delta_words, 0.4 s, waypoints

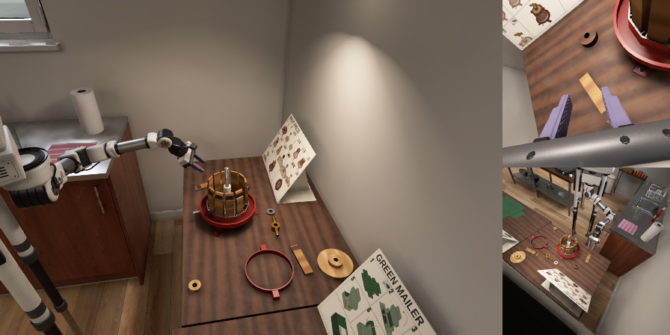R -219 804 1180, 61 76 23, -2 30 -95, 44. Base. Camera 1730, 1 57 82, 100 -2 0

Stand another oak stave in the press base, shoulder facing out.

R right 12 down 83 away 23 tipnear 16 ccw 22 tipright 11 B500500500
